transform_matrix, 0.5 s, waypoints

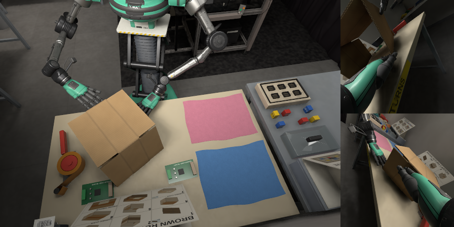R 473 -190 907, 9 19 -98, 36 91 21, 29, tips 56 104 74, 27 143 97, 5 153 103, -18 145 98, -40 121 88. L 417 73 762, 24 -15 -96, -80 54 -28, 29, tips 56 -104 74, 27 -143 98, 4 -153 102, -17 -145 97, -40 -121 88. Base. Camera 965 290 1711, -51 -7 -86, -14 99 0
right matrix: -0.929 0.358 0.091 0.473 0.369 0.910 0.189 -0.190 -0.015 0.209 -0.978 0.907; gripper: 0.029; thumb: 0.056 0.104 0.074; index: 0.027 0.143 0.097; middle: 0.005 0.153 0.103; ring: -0.018 0.145 0.098; little: -0.040 0.121 0.088
left matrix: -0.557 -0.796 0.239 0.417 -0.831 0.536 -0.151 0.073 -0.008 -0.282 -0.959 0.762; gripper: 0.029; thumb: 0.056 -0.104 0.074; index: 0.027 -0.143 0.098; middle: 0.004 -0.153 0.102; ring: -0.017 -0.145 0.097; little: -0.040 -0.121 0.088
base: 0.000 0.000 0.000

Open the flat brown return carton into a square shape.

right matrix: -0.930 0.358 0.090 0.482 0.368 0.910 0.189 -0.180 -0.014 0.209 -0.978 0.911; gripper: 0.030; thumb: 0.056 0.104 0.075; middle: 0.004 0.155 0.100; ring: -0.018 0.144 0.098; little: -0.040 0.123 0.085
left matrix: -0.556 -0.804 0.213 0.415 -0.831 0.539 -0.136 0.075 -0.006 -0.252 -0.968 0.757; gripper: 0.015; thumb: 0.055 -0.103 0.074; index: 0.027 -0.145 0.094; middle: 0.005 -0.144 0.112; little: -0.040 -0.123 0.085
